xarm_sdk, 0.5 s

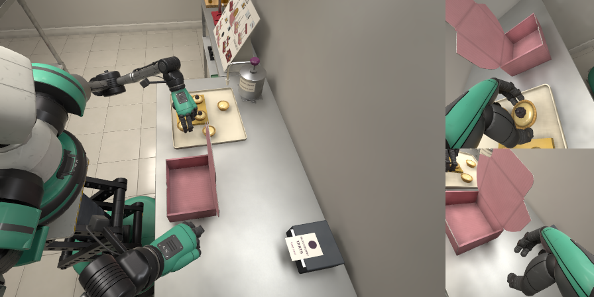R 408 -248 176, 1 9 -100, 86 50 5, 38, tips 15 20 124, 24 73 125, 6 74 125, -10 40 66, -22 39 60. L 431 223 66, 1 0 -100, -33 94 -1, 49, tips 15 -15 125, 24 -80 126, 6 -79 125, -10 -41 61, -21 -40 55. Base. Camera 470 -378 740, 11 56 -82, 99 -16 3
right.set_servo_cartesian([407.6, -248.1, 175.8, 177.0, -4.1, 120.3])
right.set_gripper_position(339)
right.move_thumb(15.2, 20.1, 124.1)
right.move_index(23.6, 73.0, 125.5)
right.move_middle(6.0, 73.7, 125.0)
right.move_ring(-9.9, 40.0, 66.3)
right.move_little(-21.6, 39.1, 59.7)
left.set_servo_cartesian([431.3, 222.7, 65.6, -179.7, 0.6, -160.8])
left.set_gripper_position(438)
left.move_thumb(14.8, -15.0, 124.8)
left.move_index(23.9, -80.1, 125.6)
left.move_middle(6.4, -78.8, 125.3)
left.move_ring(-9.8, -40.9, 61.2)
left.move_little(-21.5, -40.3, 55.1)
base.move(0.0, 0.0, 0.0)

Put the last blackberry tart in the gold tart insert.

right.set_servo_cartesian([407.6, -247.9, 175.7, 177.1, -4.1, 120.3])
right.move_thumb(15.3, 20.0, 124.1)
right.move_ring(-9.8, 40.1, 66.7)
right.move_little(-20.5, 39.1, 59.7)
left.set_servo_cartesian([431.7, 285.5, 79.0, -179.9, 0.8, -175.8])
left.set_gripper_position(302)
left.move_thumb(14.8, -18.6, 124.5)
left.move_index(23.8, -79.4, 125.1)
left.move_middle(6.4, -76.5, 124.9)
left.move_ring(-9.8, -41.3, 60.8)
left.move_little(-21.2, -40.4, 54.9)
base.move(0.1, 0.1, 0.0)
